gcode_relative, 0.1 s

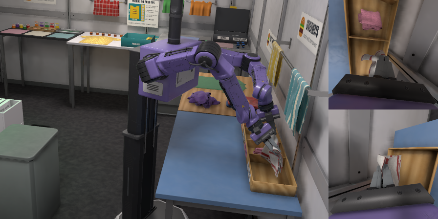R 638 -90 970, 76 3 -65, -54 -52 -66, 7. L 582 51 993, 35 18 -92, 86 34 39, 2. Base. Camera 899 -1599 1709, -45 81 -37, 86 50 6

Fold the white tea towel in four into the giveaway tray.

T1 G91 G1 X4.2 Y2.8 Z-5.9 A-0.1 B-0.4 C0.2 S4.8
T2 G91 G1 X4.1 Y3.3 Z-4.9 A0.2 B-0.6 C0.0 S3.1
